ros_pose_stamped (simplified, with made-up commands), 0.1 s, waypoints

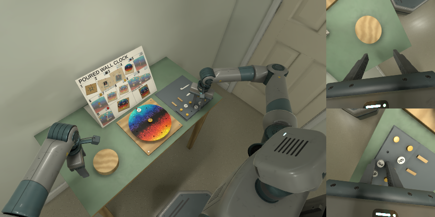R 487 -402 14, 0 0 -100, 94 35 0, 33. L 586 285 155, 0 0 -100, -90 44 0, 80. Base. Camera 198 318 980, 35 -47 -81, -73 -68 8
right_pose: {position: {x: 0.4868, y: -0.4019, z: 0.0138}, orientation: {x: -0.571, y: -0.821, z: 0.001, w: 0.000}}
right_gripper: {position: 0.0330}
left_pose: {position: {x: 0.5858, y: 0.2849, z: 0.1552}, orientation: {x: 0.531, y: -0.847, z: 0.000, w: 0.000}}
left_gripper: {position: 0.0800}
base: {forward: 0.0000, left: 0.0000, turn_left: 0.000}

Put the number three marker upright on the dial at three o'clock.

right_pose: {position: {x: 0.4868, y: -0.4019, z: 0.0138}, orientation: {x: -0.571, y: -0.821, z: 0.000, w: 0.000}}
right_gripper: {position: 0.0110}
left_pose: {position: {x: 0.5862, y: 0.2855, z: 0.1550}, orientation: {x: 0.532, y: -0.847, z: -0.002, w: 0.002}}
base: {forward: -0.0004, left: 0.0000, turn_left: 0.000}
